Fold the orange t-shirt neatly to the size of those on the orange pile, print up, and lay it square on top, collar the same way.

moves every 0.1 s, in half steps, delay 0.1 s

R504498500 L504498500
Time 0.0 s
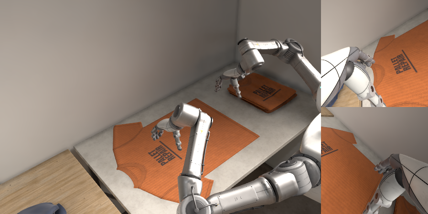C537 R564727578500600500424500565104t509490633i525612635m507613635r489613631e647697617 L490733504500600500576500435103t509510633i525388635m506387635r489387631e509728410

B500504498
B499514494
R500498498 B498527487
B497540481
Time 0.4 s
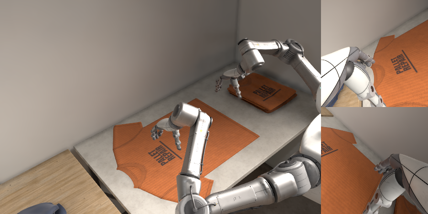C537 R563728577500600500425500567104t509490633i525612635m507613635r489613631e646697613 L488733503500600500574500433103t509510633i525388635m506387635r489387631e505728408

B497551477
B497559473
B497563471
B496564470
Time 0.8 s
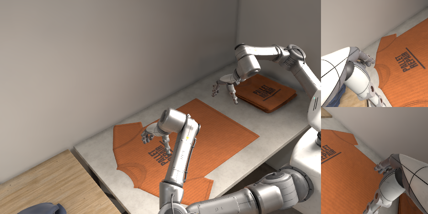C537 R556727564500600500431500572104t509490633i525612635m507613635r489613631e642697595 L475733497500600500569500428103t509510633i525388635m506387635r489387631e486728402

L502498500 B496562471
B497556474
B498547478
B498536483
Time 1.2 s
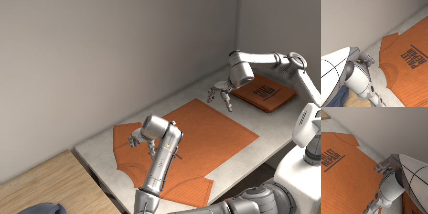C537 R548727552500600500437500577104t509490633i525612635m507613635r489613631e637697577 L462733491500600500563500423103t509510633i525388635m506387635r489387631e466728396

B498524489
hold
hold
hold
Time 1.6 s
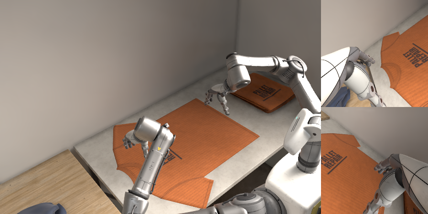C537 R546727549500600500438500578104t509490633i525612635m507613635r489613631e636697572 L460733490500600500562500421103t509510633i525388635m506387635r489387631e461728395

hold
hold
hold
hold
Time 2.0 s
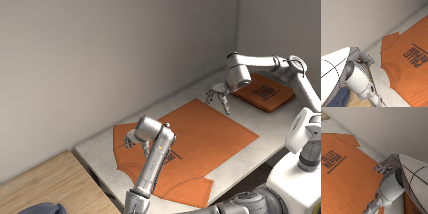C537 R546727549500600500438500579104t509490633i525612635m507613635r489613631e635697572 L460733490500600500562500421103t509510633i525388635m506387635r489387631e461728395

hold
hold
hold
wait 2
R504500494496502502500
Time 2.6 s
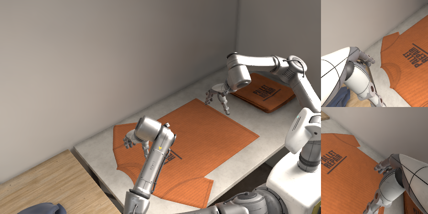C537 R546727550500600500438500579104t509490633i525612635m507613635r489613631e635697572 L460733491500600500562500421103t509510633i525388635m506387635r489387631e461728395

R505504488490504506500
R503508480482506509500e512510505
R505510472473510513500e516510505
R506510464465514515500e520516507
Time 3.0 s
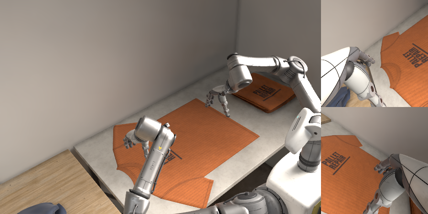C537 R546729545494599488442506581104t509490633i525612635m507613635r489613631e637699573 L460733491500600500562500421103t509510633i525388635m506387635r489387631e461728395

R508508454455518516500e524520507
R508506446447522518500e532524509
R511500440437528517500e536526510
R513492434427532515500e538526508
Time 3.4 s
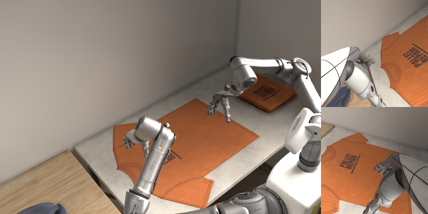C537 R547730533478587455453531583104t509490633i525612635m507613635r489613631e643702575 L460733491500600500562500421103t509510633i525388635m506387635r489387631e461728395

R515480433419538513500e544530508
R517468435410546508500e546532506
R517454439400550504500e550532504
R516438445390554497500e552532502
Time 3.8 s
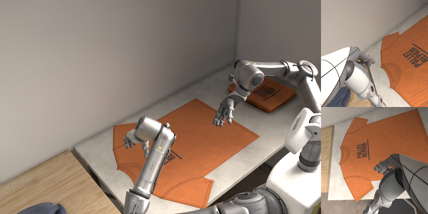C537 R548722518453544424474576560104t509490633i525612635m507613635r489613631e653708576 L460733491500600500562500421103t509510633i525388635m506387635r489387631e461728395

R514422457378556491500e554534500
R507406474367560484500e554538500
R498392502353562480500e552534496
R489388534347558477500e550528494
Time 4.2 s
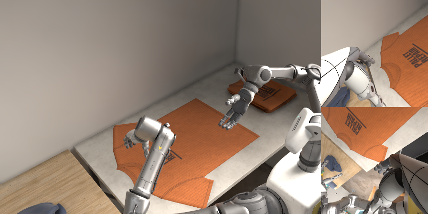C537 R548701513421482441494597478104t509490633i525612635m506613635r489613631e665713575 L460733491500600500562500421103t509510633i525388635m506387635r489387631e461728395

R483396567351556478500e542526494
R478416597355554478500e534528495
R477444619359554480500e530526495
R480478639363556480500
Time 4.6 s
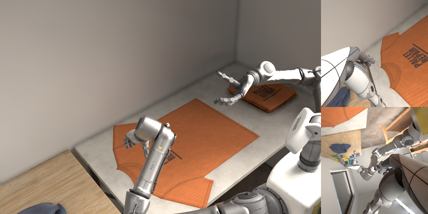C537 R542682534405470509481531407104t509490633i525612635m506613635r489613631e673716574 L460733491500600500562500421103t509510633i525388635m506387635r489387631e461728395

R490514650367556478500
R502546650369558476500
R514580643375560477500e524516493
R528604629381562475500e522522495
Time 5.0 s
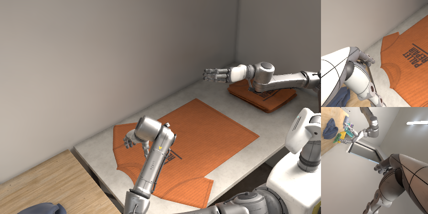C537 R542693567418521554443454431104t509490633i525612635m506613635r489613631e679718572 L460733491500600500562500421103t509510633i525388635m506387635r489387631e461728395

R541624610391562475500
R554636588399562474500
R565638567409562472500
R572634547419562470500e514508497
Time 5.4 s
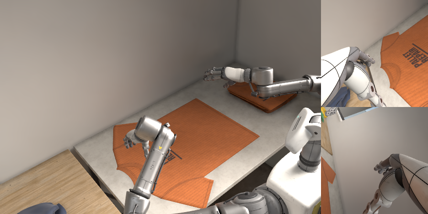C537 R553723587451574546418442505104t509490633i525612635m506613635r489613631e685720570 L460733491500600500562500421103t509510633i525388635m506387635r489387631e461728395

R577626527429558471500
R579614513439554471500
R578598503451548472500
R572582495459542474500e506502496
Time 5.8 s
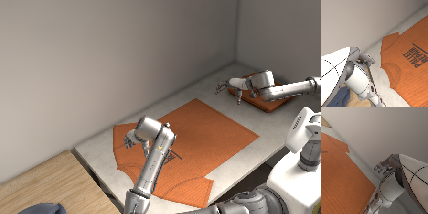C537 R570748590481596520423473557104t509490633i525612635m506613635r489613631e688721569 L460733491500600500562500421103t509510633i525388635m506387635r489387631e461728395

R563566489467536477500e500508500
R553550488475530481500e502504500
R542534490483522485500e500504500
R530524491489514487500e496504502
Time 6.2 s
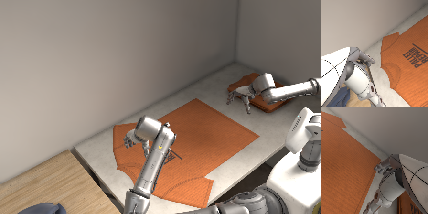C537 R582760587497600503435496576104t509490633i525612635m506613635r489613631e690722568 L460733491500600500562500421103t509510633i525388635m506387635r489387631e461728395

R514510495
R504502498498502498500
hold
hold
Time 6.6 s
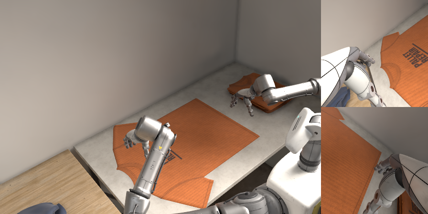C537 R584762587500600500438500578104t509490633i525612635m506613635r489613631e690722568 L460733491500600500562500421103t509510633i525388635m506387635r489387631e461728395

hold
R502498498
R502496498
R502496496
hold
R502498498
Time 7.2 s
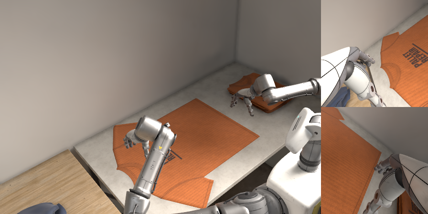C537 R584761586500600500438500578104t509490633i525612635m506613635r489613631e690721568 L460733491500600500562500421103t509510633i525388635m506387635r489387631e461728395

hold
Rt500501500i500499500m500499500r500499500 L502500498t500499500i500501500m500501500r500501500
R502504498t501504501i500496501m500495500r500495500 L504512498t501496501i500504501m500505500r500505500
R502512498t501507500i500493500m500492500r500492500 L506528500t501493501i500507501m500508500r500508500
R500520498t501509500i500491500m500490500r500490500 L508544500t502490500i500510500m500510500r500510500
R500524498t502510500i500490500m500490500r500490500 L510554500t502489500i500511500m500510500r500510500
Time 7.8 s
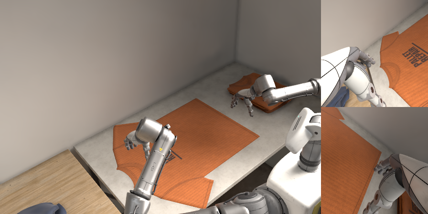C537 R584763586500600500438500578094t510496634i525606636m506606635r489607631e690723568 L461737491500600500562500421094t510504634i525394636m506394635r489393631e461731394

R502528500t502510500i500490500m500489500r500490500 L510560500t502490500i500509499m500511500r500511500
R502530498t502511500i500489500m500489500r500489500 L512564501t501491500i500509500m500511500r500511500
R502532498t502511500i500489500m500489500r500489500 L512570503t502490500i500510500m500511500r500511500
R502532498t500503500i500499500m500499500r500494500 L514574503t500499500i500502500m500501500r500505500
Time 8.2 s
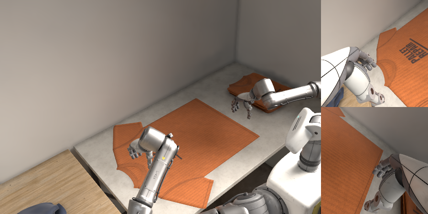C537 R584769586500600500438500578068t512509634i525592636m506593635r489593631e691726568 L463751491500600500562500421068t512492634i525407635m506407635r489407631e462738391

R500534500t501515499i500493499m500496499r500495500 L514574503t501487499i500508499m500503499r500505500
R500532500t500501500i500498500m500498500r500499500 L514574501t500499500i500502500m500502500r500502500
R502532498t500502500i500496500m500495500r500498500 L512572501t501497500i500504500m500505500r500503500
R502530498t500509499i500493500m500496500 L512570501t500491499i500506500m500504500r500501500
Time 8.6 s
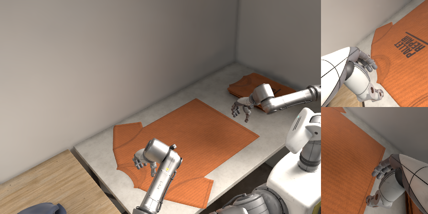C537 R584777587500600500438500578054t513517634i525587635m506588635r489588631e691730568 L465767492500600500562500421055t513484634i525413635m506412635r489413631e464747389

R502530498500500498500t500499500i500499500m500499500 L512564503500498500500t500501500i500501500m500501500
R502528498t500498500m500499500r500499500 L510560502t500501500m500501500
R500522500 L508552500
R502518498 L508544500
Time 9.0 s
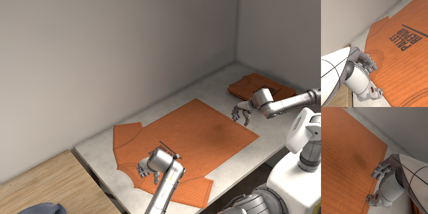C537 R585783586501600500438501578052t513517634i525585635m506586635r489587631e690734568 L467780493500600500563500422053t513483634i525415635m506414635r489414631e466755388

R502510498 L506526500
hold
L502500498
hold
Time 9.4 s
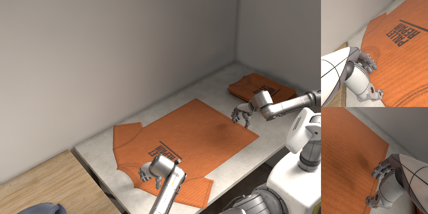C537 R585785586501600500438501578053t513516634i525586635m506585635r489586631e690735568 L468785493500600500563500422053t513484634i525414635m506415635r489414631e467758388

hold
hold
L502496498
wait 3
R500504498 L500502498
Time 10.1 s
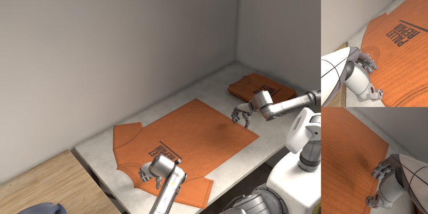C537 R585785586501600500438501578053t513516634i525586635m506585635r489586631e690735568 L468785493500600500563500422053t513484634i525414635m506415635r489414631e467758388

R500508498 L500506498
R500512498502500502500 L502510498502500502500
R500512498 L502512498
R502514496 L502514498
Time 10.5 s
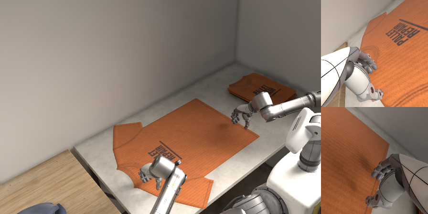C537 R584788586500600500438499578053t513516634i525586635m506585635r489586631e691737568 L468787493499600501563501422053t513484634i525414635m506415635r489414631e467759387

R500514498 L502514500
R500516498 L502514500
R500514498 L500514498502500500500
R502510498502500502500 L500512498
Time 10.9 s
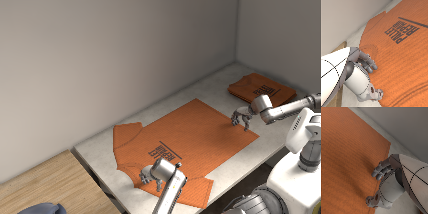C537 R584791586500600501438499578053t513516634i525586635m506585635r489586631e690739568 L468791493499600501563501422053t513484634i525414635m506415635r489414631e468761387

R502508498 L502510498
hold
hold
R500498498
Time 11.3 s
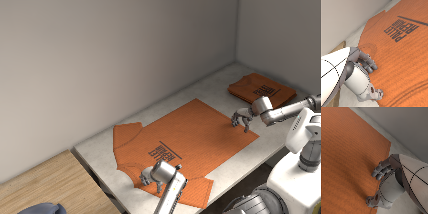C537 R584792586499600501438498578053t513516634i525586635m506585635r489586631e691740567 L468792493499600501563502422053t513484634i525414635m506415635r489414631e468762387

hold
R500500498
R500502498 L500502500
R502504500 L500504500
R502504500 L500504498
Rm500501500
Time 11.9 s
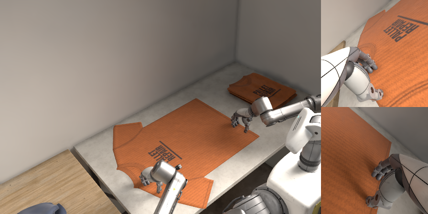C537 R584793586499600501438498578054t513516634i525586635m506585635r489586631e691740567 L468793493499600501562502422053t513484634i525414635m506415635r489414631e469763387

hold
Rt500500501
Rm500501501 Lm500499500
hold
R500504500t500503500i500497500m500497500r500496500 L500500502t500497500i500503500m500503500r500503500
R498504502t501505500i500495500m500495500r500495500 L498502504t501495500i500505500m500504500r500505500
R496504506m500495500r500495500 L496502506i500505500m500504500r500505500
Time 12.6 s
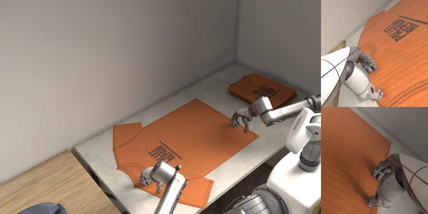C537 R584793586499600501438499578052t513516634i525584635m506584635r489584631e690741568 L468793493499600501563502422051t513483634i525415635m506416635r489415631e469763387

R496504506t501505500i500495500m500495500r500495500 L496502506t501496500i500505500m500504500r500505500
R496504506t501505500i500495500m500495500r500495500 L496502506t501496500i500505500m500504500r500505500
R496504506i500495500m500495500r500495500 L498502506i500505500m500504500r500505500
R496504506t501505500i500495500m500495500r500495500 L498502506t501496500i500505500m500504500r500505500
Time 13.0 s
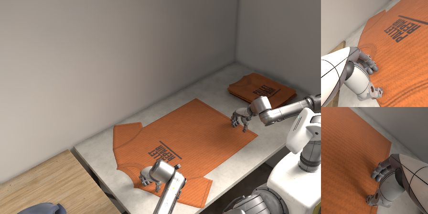C537 R583793588499600501438499578042t513520634i525578635m506577635r489578631e689741568 L467793495499600501563502422041t514479634i525422635m506421635r489422631e468763388

R498504504t501505500i500495500m500495500r500495500 L496502504t501496500i500505500m500504500r500505500
R498504504t501506500i500495500m500495500r500495500e492496504 L496502504i500505500m500504500r500505500
R498504506t501506500i500495500m500495500r500495500e492496504 L498502504t501496500i500505500m500504501r500505500
R498504506t501506500i500495500m500495500r500495500e494504502 L498502504t501496500i500505500m500504501r500505500
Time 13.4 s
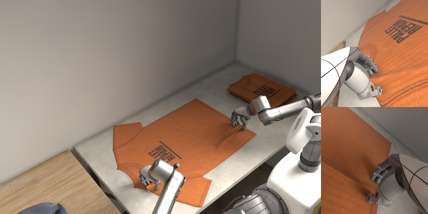C537 R582793589499600501438499578032t514523635i525572635m506571635r489572631e688740569 L466793496499600501563502422032t514476634i525427635m506427635r489428631e468763389

R498504504t501506500i500495500m500495500r500495500 L498502504t501496500i500505500m500504500r500505500
R498504504t501506500i500495500m500495500r500495500 L498502504t501496500i500505500m500505500r500505500
R498506504t501507500i500495500m500495500r500495500 L498502504t501496500i500505500m500505500r500505500
R498506504t501507500i500494500m500495500r500495500 L498502504t501496500i500505500m500504500r500505500
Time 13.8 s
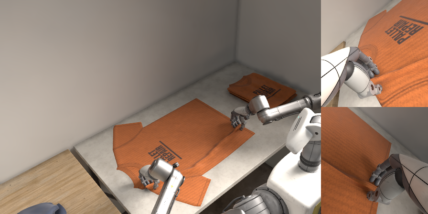C537 R581793590499600501438499578021t515529635i525566636m506565635r489565631e688740569 L465793497499600502563502422023t515472634i525433635m506432635r489434631e468763390

R498506504t501507500i500494500m500495500r500495500 L498502504t501496500i500505500m500505500r500505500
R498506504t501507500i500494500m500495500r500495500 L498502504t501495500i500505500m500505500r500505500
Rt501507500i500494500m500495500r500495500 Li500506500r500505500
R500506502t501507500i500494500m500495500r500495500 L500502500t501495500i500506500m500505500r500505500
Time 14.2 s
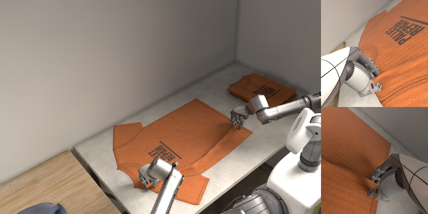C537 R580793591499600501438498578008t516536635i525559636m506559635r489559632e687741569 L464793498499600502563502422012t516467634i525439636m506438635r489440631e468763391

Rt501507499i500493499m500495500r500494500 Lt501496500i500506500m500505500r500505500
R502506500t501508499m500494499r500494500 Lt501495500i500506499m500505500r500506500
Rt501511497i499494498m500497499 Lt501495500i500506498m500505500
Rt503527490i496486494m499493496 Lt501494500m500505500
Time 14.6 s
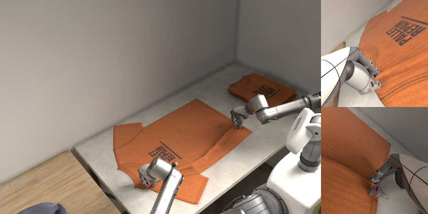C537 R580792591499600501438498578001t516538636i526555636m507555636r489552632e687741569 L464793498499600502563502422003t516464634i525445636m506444635r489447632e468763391

Rt505541480i494479489m499488493 Lt500498500i499502500m500503500
Rt506545476i493476487m499486492 Lt502482494i497509497m500505497
Rt506544477i493476488 Lt504467486i495518492m499510494
Rt506543477 Lt506457478i493524488m499513493
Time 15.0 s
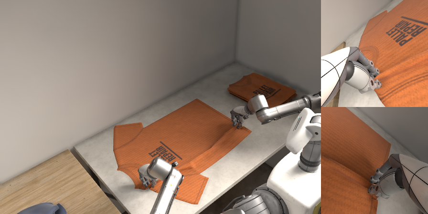C537 R580793591499600501438498578000t517540635i525554636m507556636r489551632e687741569 L464793498499600501563502422001t516463635i525446636m507445636r489448632e468763391

Rt506543477 Lt506458478m499513493
Rt506543477 Lt506458478i495525487
Rt506543477 Lt506458478m496513493
Rt506543477 Lt506458478i493525487
Rt506543477 Lt506458478i493525487m496514493
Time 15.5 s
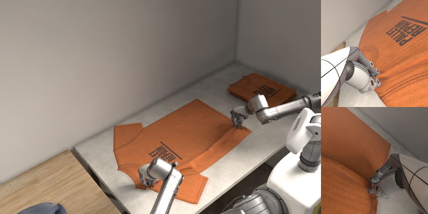C537 R580793591499600501438498578000t517540635i526554636m506556636r489551632e687741569 L464793498499600501563502422000t517461634i525446636m509445636r489448632e468763391

Rt506543477 Lt506458478
R502500500t506543477 L500496500t506458478
R500494500t506543477 L500490502t506458478
R498486504t506543477 L496484504t506458478
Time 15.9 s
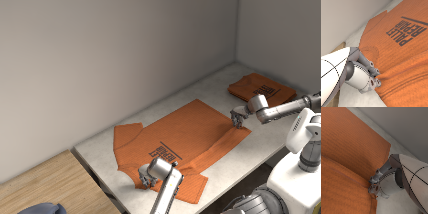C537 R580792591499600501438498578000t517541635i526554636m506556636r489551632e687740569 L464792498499600501563501422000t517461635i526446636m506445636r489448632e468763391

R496478508t506543477 L494476506t506458478
R491470514t506543477 L489468512t506458478
R487464519t506543477 L485464517t506458478
R481458527t506543477 L479460525t506458478
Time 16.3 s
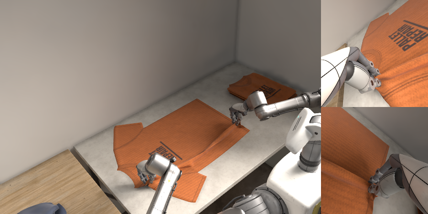C537 R578787594499600501438498578000t517541635i526554636m506556636r489551632e685738570 L462786501499600501563501422000t517462635i526446636m506445636r489448632e466760395

R477454531t506543477 L475454529t506458478
R475450533t506543477 L473450533t506458478
R474450535t506543477 L473448533t506458478
R477452533t506543477 L475452531t506458478
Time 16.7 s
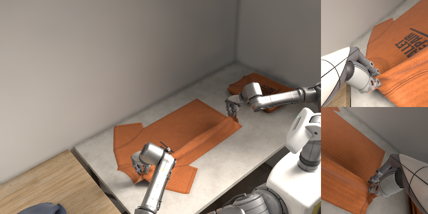C537 R573777601499600501438499578000t517541635i526554636m506556636r489551632e679734573 L456777508500600501563501422000t517462635i526446636m506445636r489448632e464755403

R481458527t506542477 L479458525t506458478
R489472516t506542477 L487474513t506458478
Rt506542477 Lt506458478
Rt506543477 Lt506458478
